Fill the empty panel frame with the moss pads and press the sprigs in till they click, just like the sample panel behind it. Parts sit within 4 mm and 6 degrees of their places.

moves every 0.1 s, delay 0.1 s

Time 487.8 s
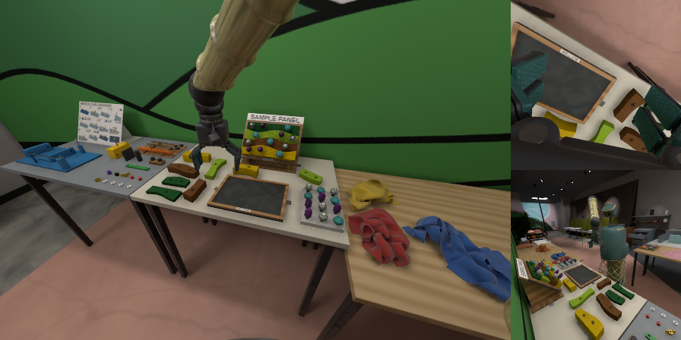C534 R470574366500600500400500503112e533462279 E502534

hold
B500500502
B500500509
B500500518
B500500527
R498500500 B500500536
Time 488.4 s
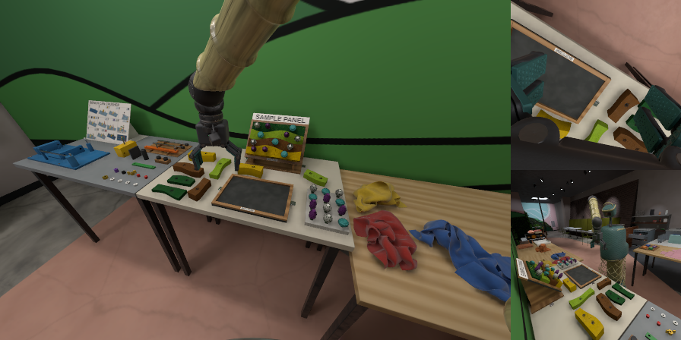C534 R470574366499600500400499503112e533462279 E502534

B500500544
B500500551
B500500558
R499500499 B500500564
B500500569
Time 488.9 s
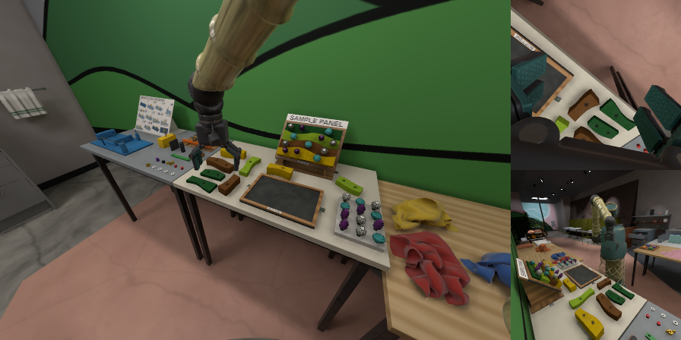C534 R469574366500600500400499503112e533462279 E502534

B500500574
B500500577
B500500580
B500500581
B500500581
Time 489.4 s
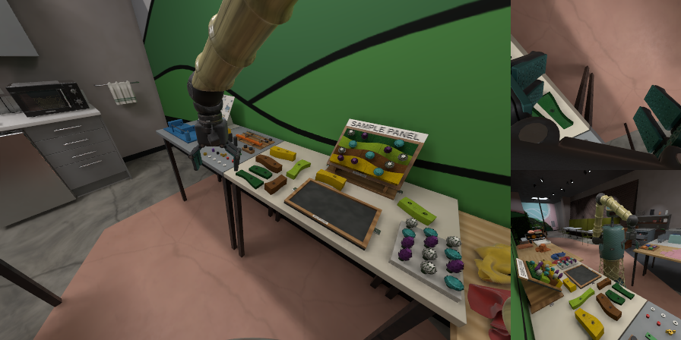C534 R469574366500600500400500503112e533462279 E502534

B500500581
B500500580
B500500577
B500500573
B500500567
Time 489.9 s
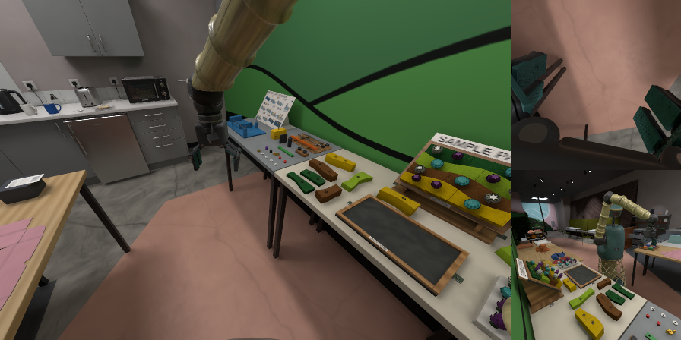C534 R469574366500600500400500503112e533462279 E502534

B500500562
B500500556
B500500549
B500500541
R501500500 B500500534
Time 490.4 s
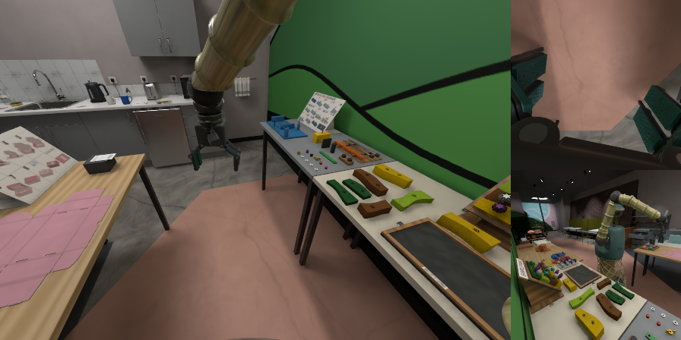C534 R469574366500600500400500503112e533462279 E502534

B500500525
R501499500 B500500516
R502499500
B507500501
B519500500
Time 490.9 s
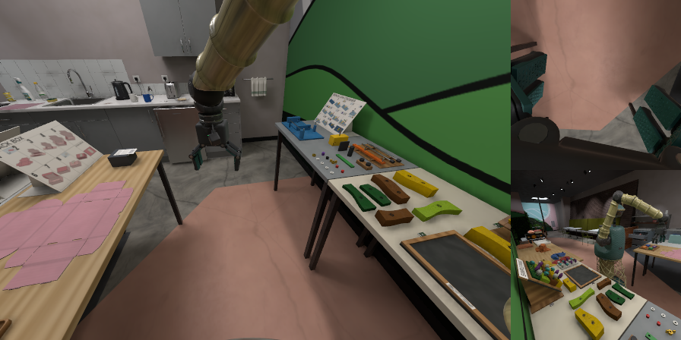C533 R470573366500600501400500503112e533462280 E502534

B533500500
B545500499
B553500499
B557500500
B558500500
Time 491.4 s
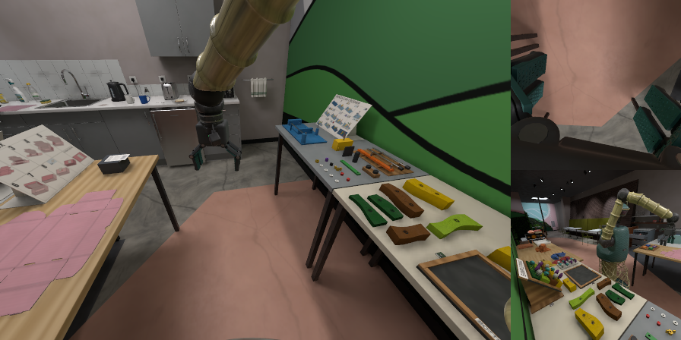C534 R470574366500600501400500503112e533462279 E502534

B555500500
B547500500
B535500501
B521500501
B508500498
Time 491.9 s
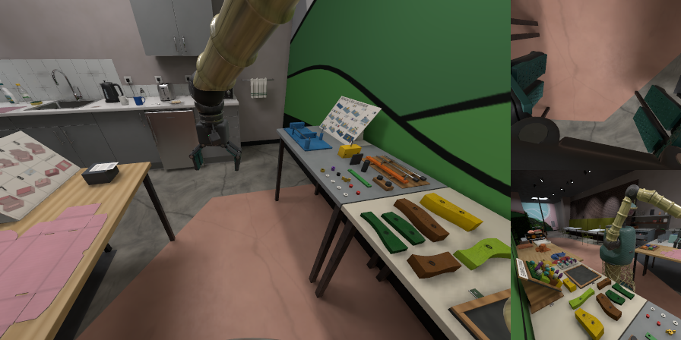C534 R470574366500600500400500503112e534462279 E502534

B502500491
B500500482
B499500471
R501501501 B499500460
B499500450
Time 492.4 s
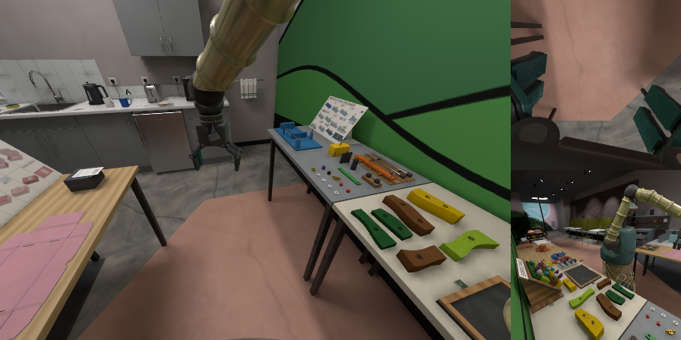C534 R470574366500600500400500503112e534462279 E502534

R501499500 B499500441
B500500435
R501500500 B500500429
B500500425
B500500422
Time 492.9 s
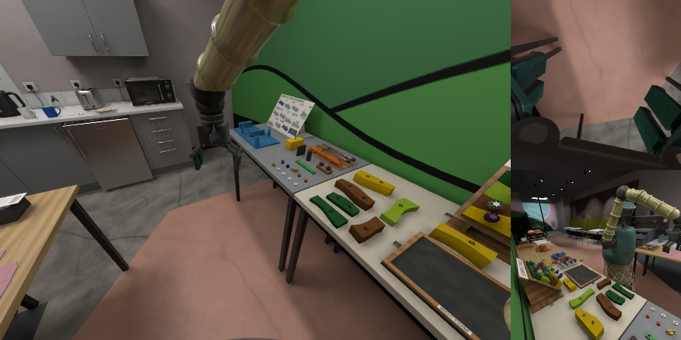C534 R470574366500600500400500503112e534462279 E502534

B500500421
B500500422
B500500424
B500500428
B500500433
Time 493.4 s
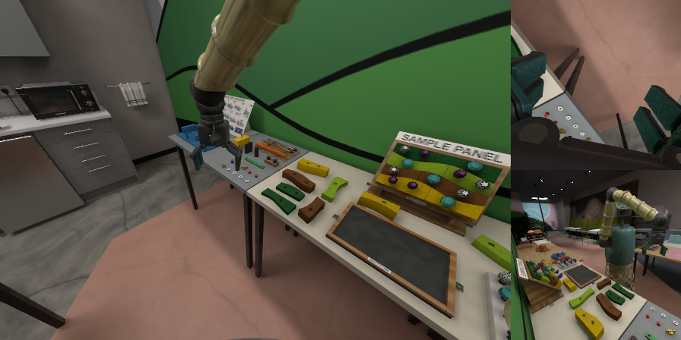C534 R470574366499600500400499503112e534462279 E502534

B500500440
B500500449
B500500458
B500500468
R499500499 B500500478
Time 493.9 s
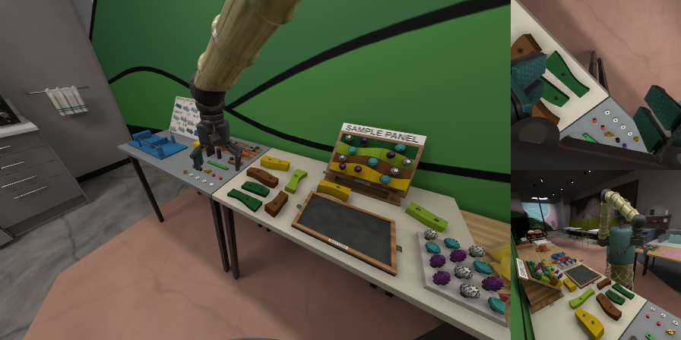C534 R470574366499600500400499503112e534462280 E502534

R498500499 B500500489
hold
hold
hold
R500499500
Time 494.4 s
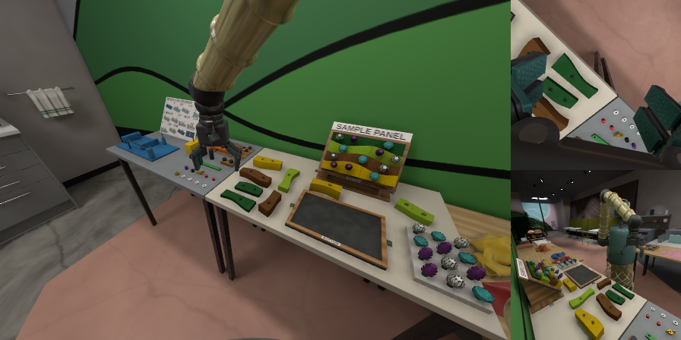C534 R470574366500600500400500503112e534462279 E502534

hold
hold
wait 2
E496501
E476506
E445514
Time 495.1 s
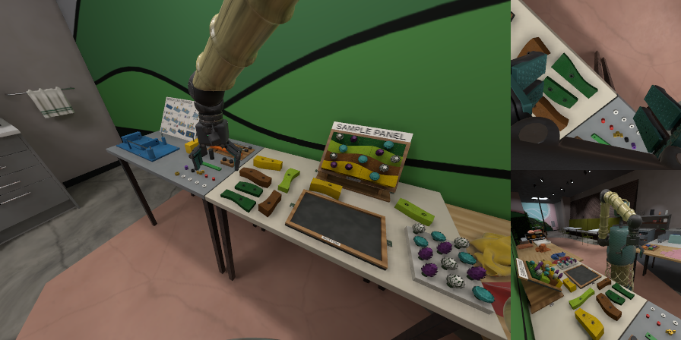C534 R468574366500600500400500502112e533462280 E501534

E415521
E402524
E410522
E438515
hold
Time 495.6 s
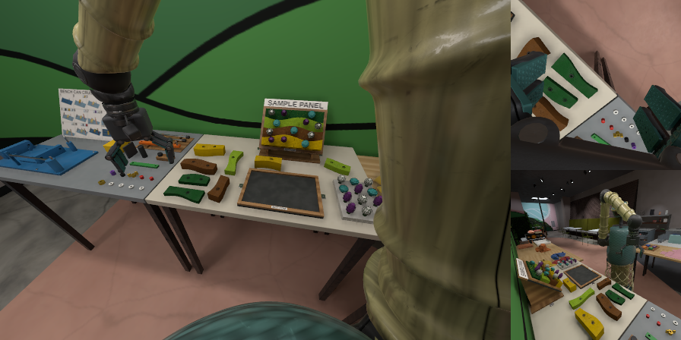C540 R413571341499600500408500460112e508459290 E476540

hold
hold
hold
hold
hold
R499506505500495500460
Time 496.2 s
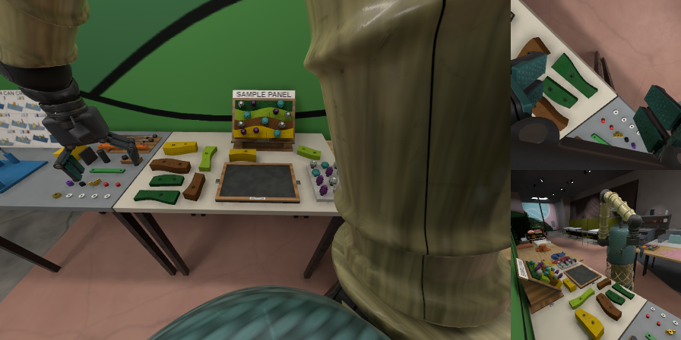C541 R405571334499600500411500454112e503459290 E472541

R497514512500488499460
R494527524500478499460
R491540534500468500460
R490552542500461500483
R490560545500458500500
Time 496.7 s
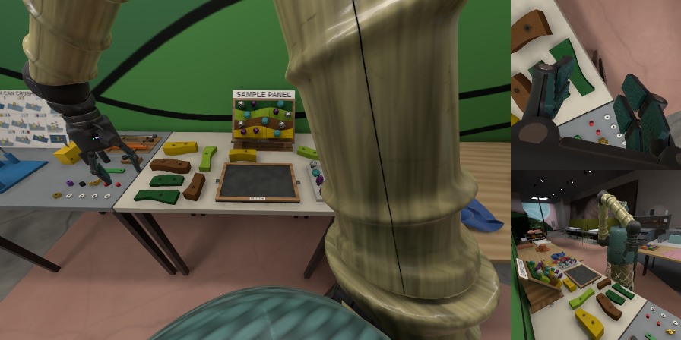C541 R402585346500600500436500423057e498470314 E472541

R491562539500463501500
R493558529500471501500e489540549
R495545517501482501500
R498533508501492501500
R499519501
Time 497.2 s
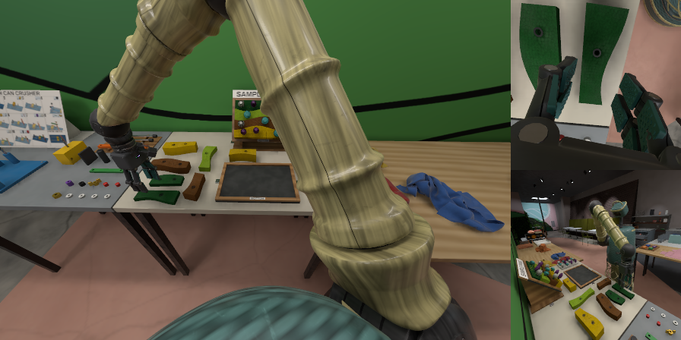C541 R398614362501600500484500401057e492488336 E472541

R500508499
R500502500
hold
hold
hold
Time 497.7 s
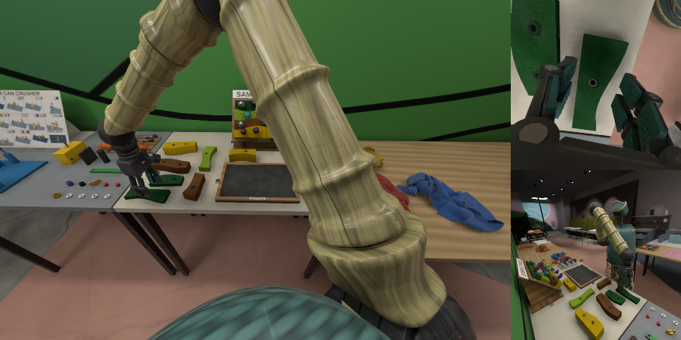C541 R398618363500600500484500401057e491489336 E472541

hold
hold
R492500501500499500496
R482500503
R472500505500500500500
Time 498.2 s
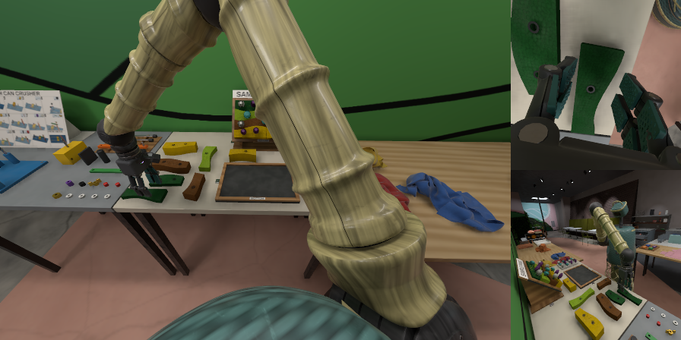C541 R396618363500600500485500401053e488491336 E472541

R468500506500501500500
R477501504
R489501502
hold
R500500500
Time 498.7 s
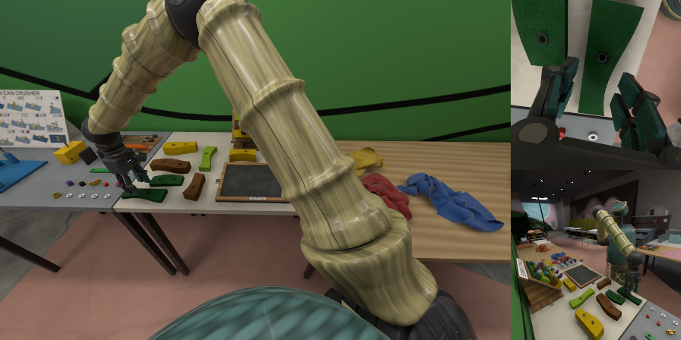C541 R385618365500600500484500401053e482496336 E472541

hold
hold
R500504500
R500508499
R500512499
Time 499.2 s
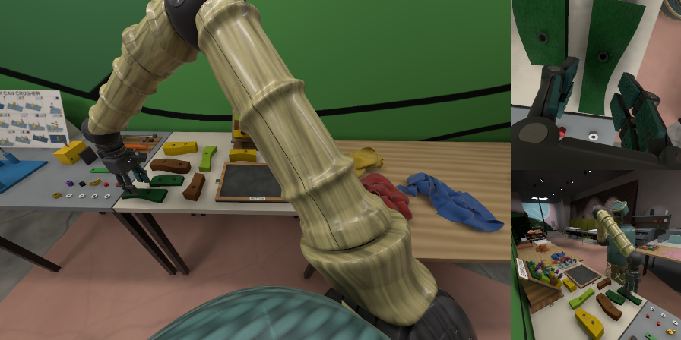C541 R385620365500600500484500401053e481497337 E472541

R500513500
R500512500
R500511500
R500508499
R500504500
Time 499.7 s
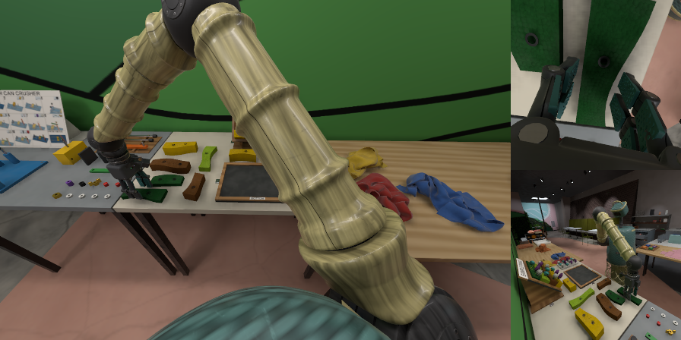C541 R385626365500600500484500401053e479499338 E472541

R500501500
hold
hold
R500500500499500500480
hold
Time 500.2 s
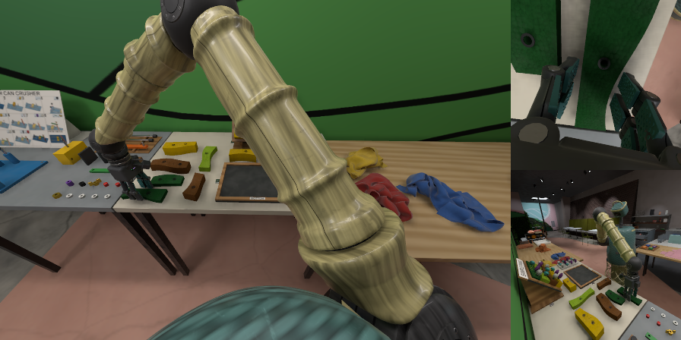C541 R385627365500600500484500401050e479500338 E472541

hold
hold
R500495500e504498501
R501487500e507494500
R508474502e515486498
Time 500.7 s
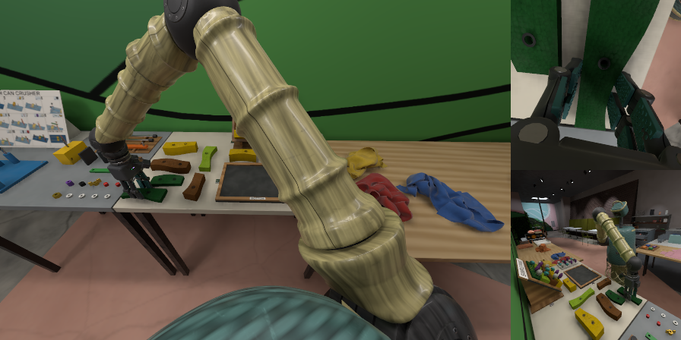C541 R385625365500600499484499401043e480499338 E472541

R520461505e528476497
R536461510e540472500
R552473515500500500500e548474504
R560486517e551479507
R563495518e550484508
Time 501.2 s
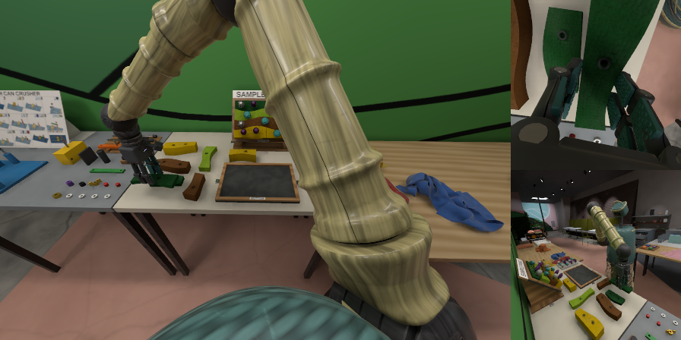C541 R406609371499600500484500401043e502485339 E472541

R564499518e550487508
R564500518
R564500518
R565500518
R564500518e552495504
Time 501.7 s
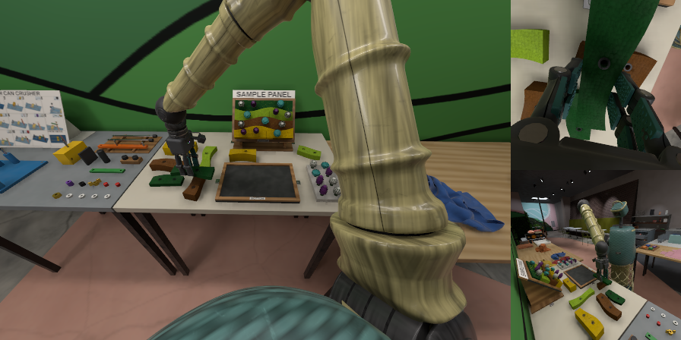C541 R441609381499600500484500401043e530479342 E472541

R564500519500499499500
R564500519
R563500518
R563499518e551502497
R564500518e553504496
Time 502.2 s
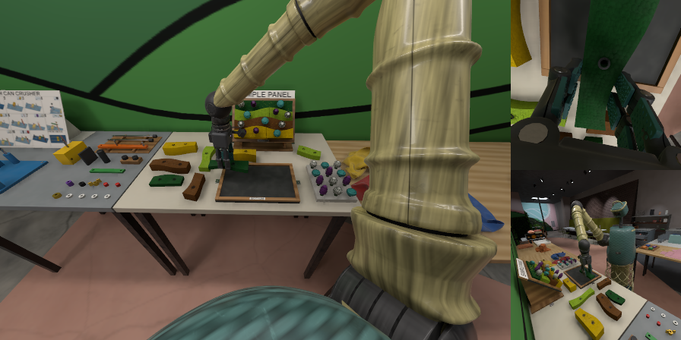C541 R476609391499600500485500401043e559479342 E472541

R565503519e551506495
R564507519e547509495
R560515517e541512498
R554524515
R542525512
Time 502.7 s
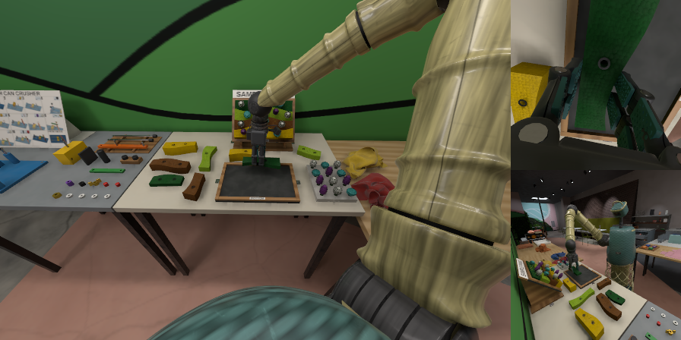C541 R509615400499600499485499401043e584485341 E472541

R526517508
R512507504
hold
R500500500
hold
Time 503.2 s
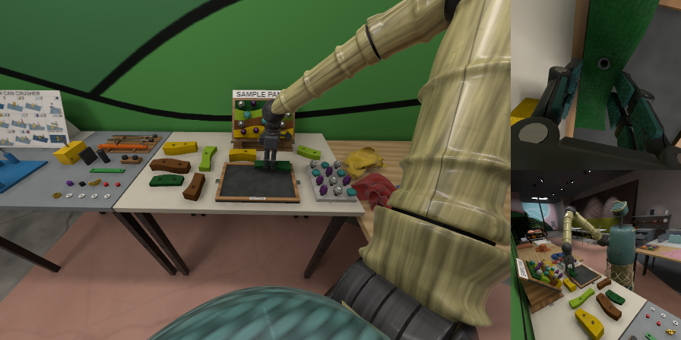C541 R516620402500600500485500401043e588487341 E472541

hold
R500500500
R500502500
R500505500500499500500
R500506500
R500505500
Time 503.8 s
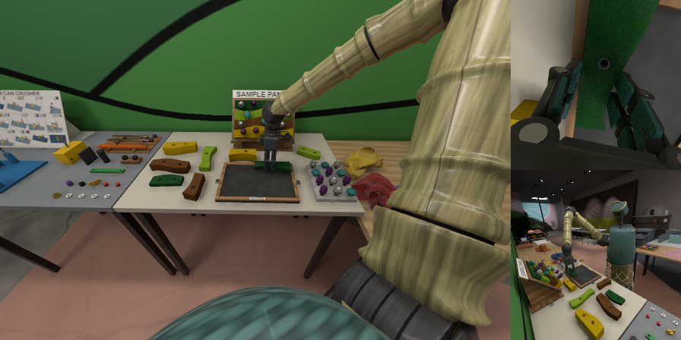C541 R517622403500600500486500401043e587488342 E472541

R501504500
R501504500
R501505500
R500504500
hold
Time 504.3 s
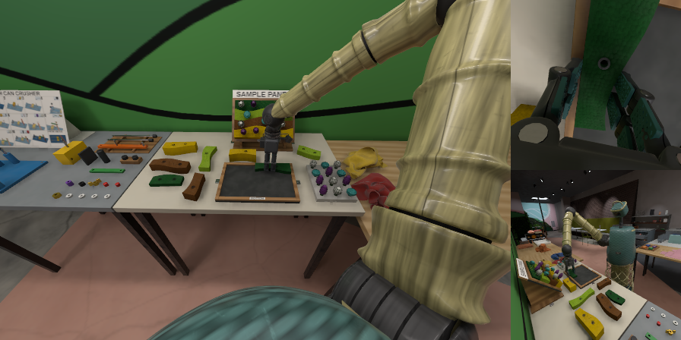C541 R517625403500600500486500401043e586488344 E472541

R500500500
hold
hold
R500500500500500500528
R500499500
R500498500
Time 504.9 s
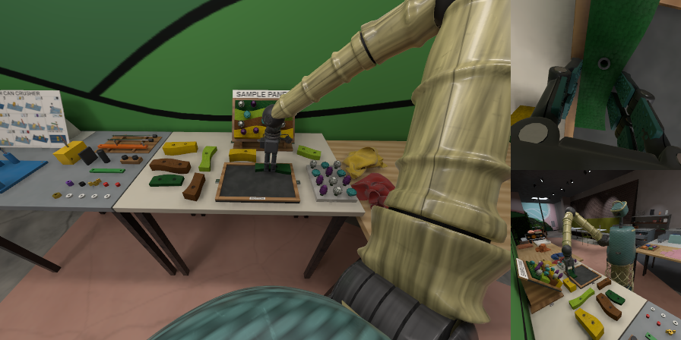C541 R517625403500600500486499401057e586489344 E472541

R499496500
R497491499e503498497
R493486498e502496495
R480482496e492493496
R465481494500499500500e479491500
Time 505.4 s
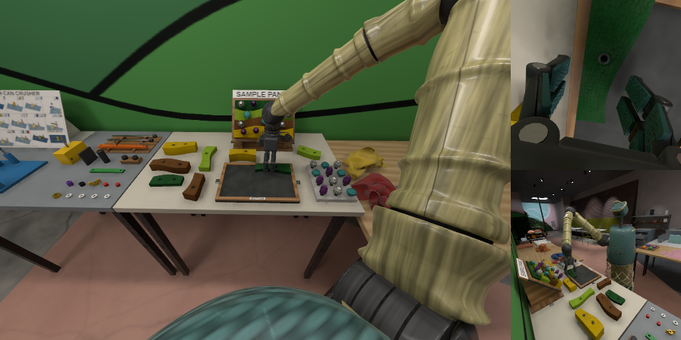C541 R515620402500600500486500401071e586487342 E472541

R450488492e464491506
R440497490500498500500e454494511
R436500490500498500500e450497512
R435500490500498500500e450499511
R435500489500497501500e451502510
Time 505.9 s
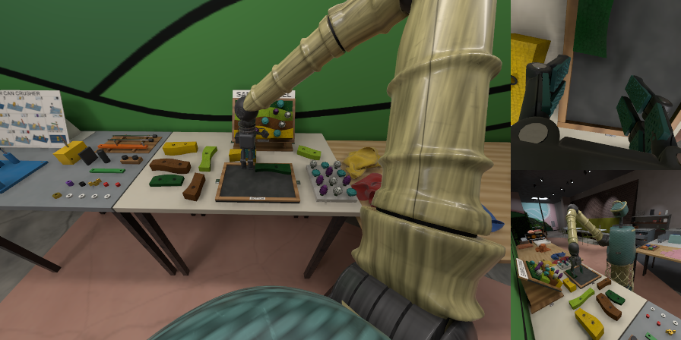C541 R485616398501600500489500401071e561484347 E472541

R435500489500496501500e451503508
R435500489500496501500e451505507
R435500489500496501500e452507506
R435500489500497501500e452509504
R435500490500497501500e452510503
